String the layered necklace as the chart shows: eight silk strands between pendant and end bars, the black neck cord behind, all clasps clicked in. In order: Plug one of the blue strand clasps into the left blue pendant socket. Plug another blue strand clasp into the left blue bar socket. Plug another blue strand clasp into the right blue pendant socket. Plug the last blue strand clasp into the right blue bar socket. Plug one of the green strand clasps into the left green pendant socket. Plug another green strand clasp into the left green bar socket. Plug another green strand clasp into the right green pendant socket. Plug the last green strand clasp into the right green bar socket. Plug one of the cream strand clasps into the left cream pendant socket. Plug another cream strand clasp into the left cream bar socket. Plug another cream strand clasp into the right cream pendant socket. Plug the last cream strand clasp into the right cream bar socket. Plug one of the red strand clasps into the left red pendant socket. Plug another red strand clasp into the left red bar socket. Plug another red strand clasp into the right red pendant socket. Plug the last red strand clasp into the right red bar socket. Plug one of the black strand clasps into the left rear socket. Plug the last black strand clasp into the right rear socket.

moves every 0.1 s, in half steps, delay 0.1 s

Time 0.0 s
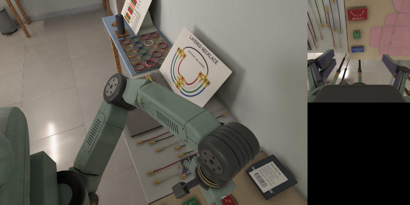C550 R527632279500600500538500408120e475606344

hold
R500494500
R500480500e500482500
R500464500e500464500
R500456500e500454500
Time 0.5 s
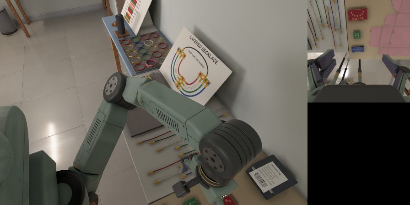C550 R527628279500600500538500408120e475602344

R500460500e499456501
R500470500e500468503
hold
hold
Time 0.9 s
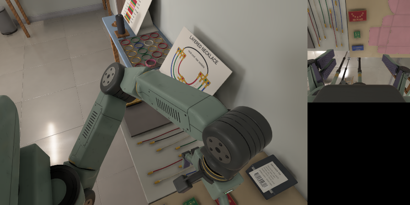C550 R527622279500600500538500408120e475596344

hold
hold
hold
hold
B500503500
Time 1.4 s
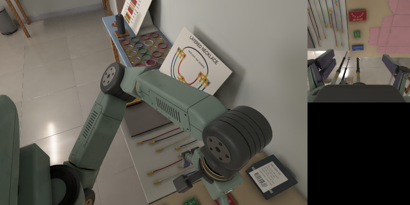C550 R527622279500600500538500408120e475596344

B499508499
B499514499
B499520499
B498524499
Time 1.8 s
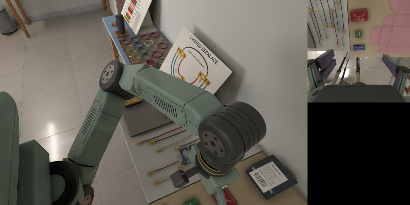C550 R525622283500600500538500408120e473596349

B498529498
B498533498
B498536498
B497538498
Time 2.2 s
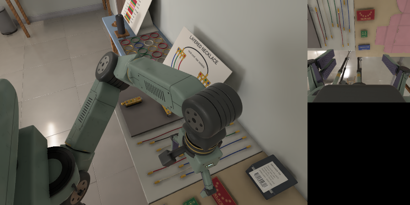C550 R519622295500600500538500407120e468596360

B497541497
B496544497
B497544497
B497545497
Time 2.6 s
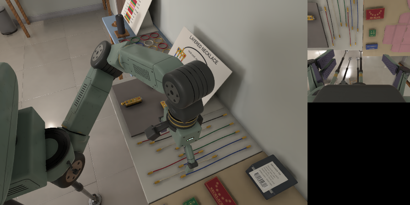C550 R512622309500600500537500407120e460596375

B497545497
B497544497
B497542497
B497540498
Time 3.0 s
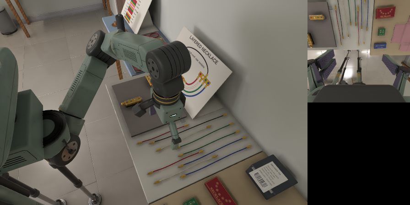C550 R504622325500600500536500407120e453596391

B497537498
B497534498
B498531498
B498526498
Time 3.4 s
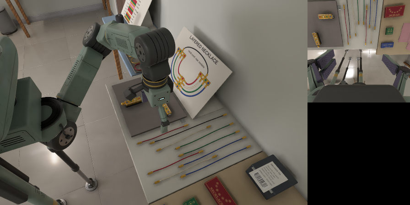C550 R498622337500600500535500406120e448596403

B499521499
B499516499
B499511499
hold
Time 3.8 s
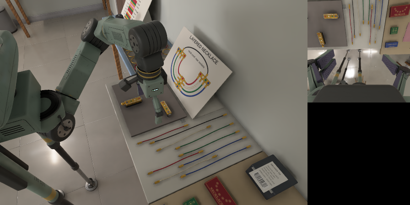C550 R495622343500600499535499406120e445596410

hold
hold
hold
hold
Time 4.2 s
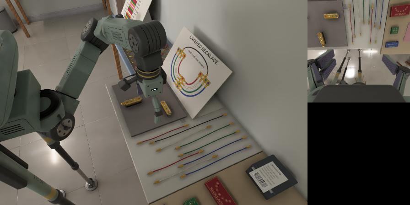C550 R495622343500600500535500406120e445596410

hold
hold
R504510507500500500488
R508518512500500500476
R511524514
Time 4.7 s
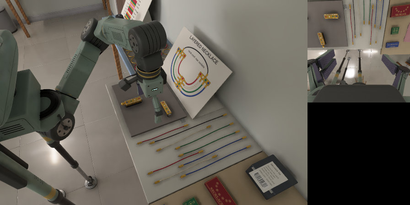C550 R496623344500600500535500406113e445597411

R512524516500500500471
R511524517
R509524516500500500476
R509524516
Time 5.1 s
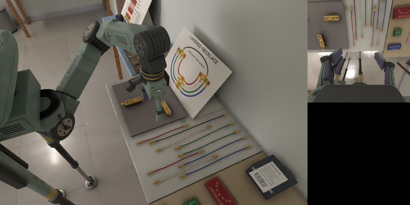C550 R498628348500600500535500406078e445601413

R512524516500500500482
R512524516
R511522514500500500479
R509522516
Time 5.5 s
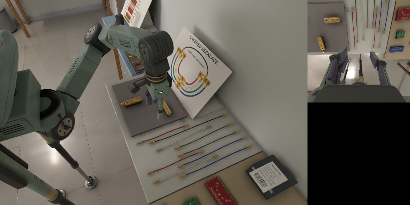C550 R500633351500600500535500406054e445604415

R509524516500500500483
R511524517
R512524516501500499480
R511522514
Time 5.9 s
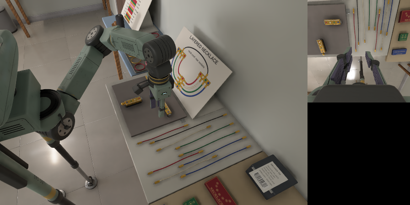C550 R503638354500600500535500406029e445607417

R511522514500500500484
R509522516
R508522514
R505514509
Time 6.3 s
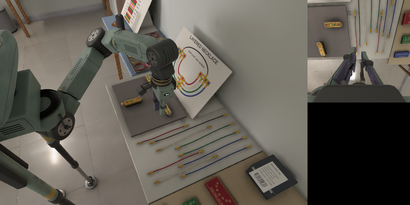C550 R505643357500600500535500406013e444611418

hold
hold
hold
R507510487
R515526475
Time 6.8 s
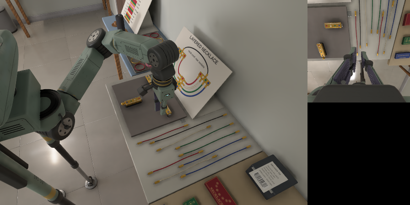C550 R505644358500600500535500406013e445611418

R525546457500502500500e536506483
R534560443
R542572430500504500500
R546578423
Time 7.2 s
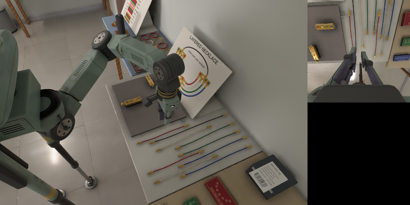C550 R511654348500600500534500406013e455613413

R547582422501504499500
R546582421500504497500
R548582419
R549580418499502499500
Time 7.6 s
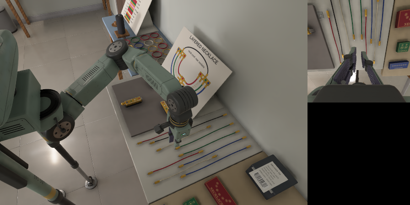C550 R520671331500600500531501405013e470620403

R546570423499504499500
R540556435
R531540451
R521528467
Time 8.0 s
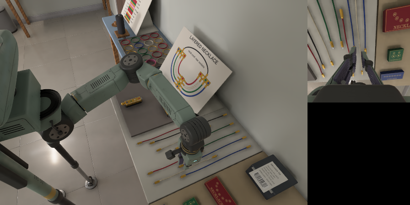C550 R529684317499600500529501404013e481626391

R510514482
hold
hold
hold
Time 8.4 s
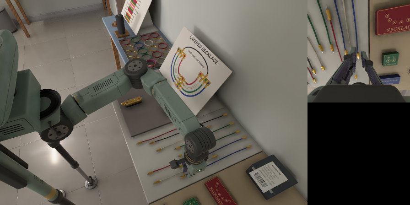C550 R531687313500600500530500404013e482627389

R497514500500492500500
R493528498500484500500
R492534500500484500500
R494530500
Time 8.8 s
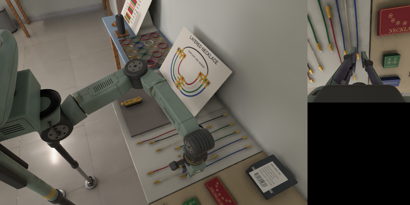C550 R530691313500600500536500407013e482628390

R497524500
R499518499
hold
R500502500
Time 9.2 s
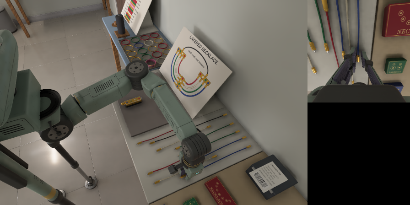C550 R530695313500600500538500408013e482630390

R500502500500498500487
hold
R500502500500500500500
hold
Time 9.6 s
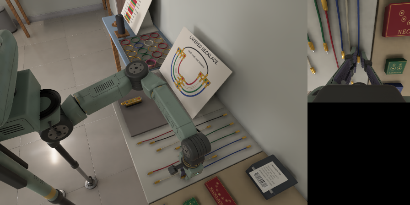C550 R530695313500600500539500408008e482630390

hold
hold
hold
hold
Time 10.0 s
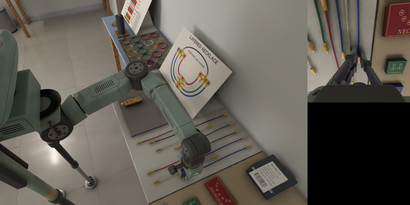C550 R530695313500600500538500408007e482630390

R500480500
R500454500
R496420498496500496500
R493394498490500493500
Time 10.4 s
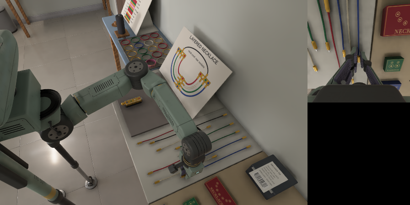C550 R530689313500600500538499408007e481626391

R490374498485500490500
R490364498485500490500
R489364497485500490500
R487362495485500490500
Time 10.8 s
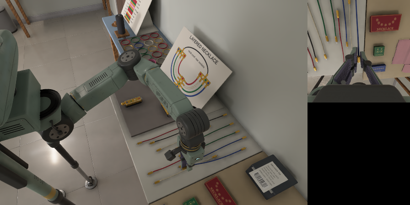C550 R527663313508599490538487408007e475616395

R489364497485498490500
R494366500485498490500
R520384509488498490500
R546402520492498488500
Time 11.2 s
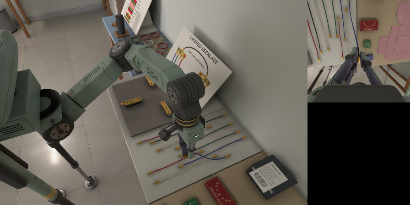C550 R526635312516596479537474411007e470607396

R577424535499496487500
R596438547505494485500
R588450555506492486500
R566454558505490487500
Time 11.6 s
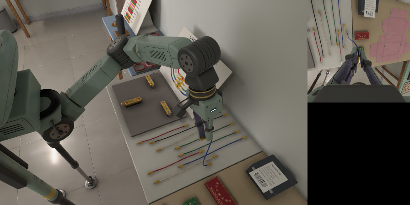C550 R542619320525595479537471412007e471602391

R529450563499486490500
R498444565495484491500
R478442570492482494500
R468444580492482497500
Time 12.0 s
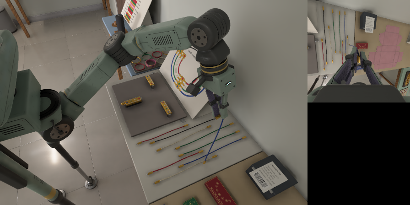C550 R546608333533592480544467416007e465599395

R462462594492478500500
R456480605491476503500
R450494619493472504500
R447498627494470503500
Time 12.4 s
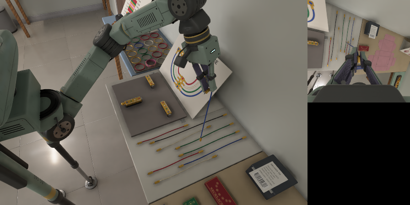C550 R538601353536591480556461427007e452599407

R442500637496468504500
R440500637497468503500
R442502634497468503500
R447500627500468503500
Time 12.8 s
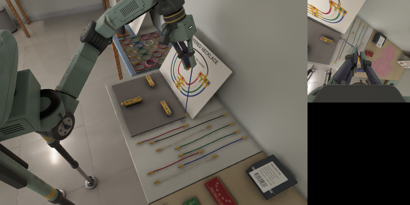C550 R526601381540591486572460443007e435603419

R451500617501470501500
R453502605501472501500
R458508589501474501500
R460518580501474504500
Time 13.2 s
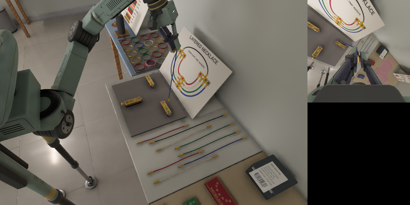C550 R516602405541591494582460460007e422604424

R457544562501472507500
R449566545500468508500
R431568526498466510500
R411558510495466513500
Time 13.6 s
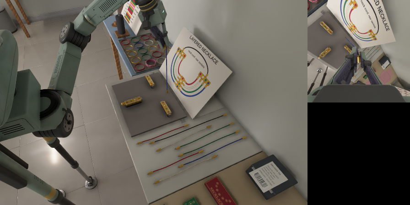C550 R506612417537593503591464478007e409609427

R397540493493468513500e405498496
R390530483491470514500e394480481
R387524480491470514500e400484479
R397520484490472512500e417500482
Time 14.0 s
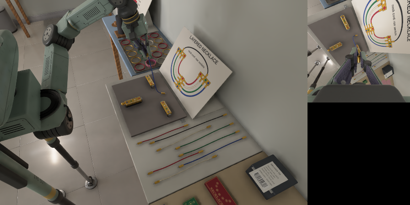C550 R485620415529596506596471501007e389608425

R418522515488474511500e435510487
R443520548488478511500e451498483
R467524578488476511500e467486482
R480532596491474511500e486490491
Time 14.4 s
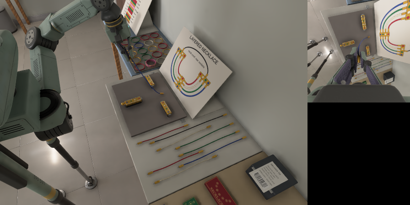C550 R469625421520598503596479521007e377608422

R489552599494478514500e508506506
R492574599497484520500
R486594582497488523500
R477602560498490521500
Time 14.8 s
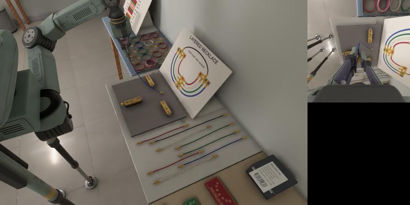C550 R467637440509600500593492535007e380611424

R460610522500494514500e466522496
R448608483e435516481
R443604455e420528477
R449598443e430544481
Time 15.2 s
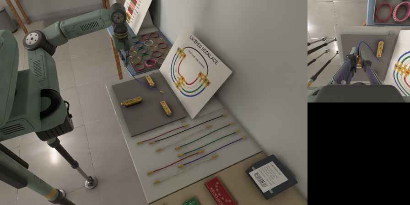C550 R458659443500600500592500539007e370617422

R468594440e449544487
R489584436497500500500e473534495
R507572438
R514564442
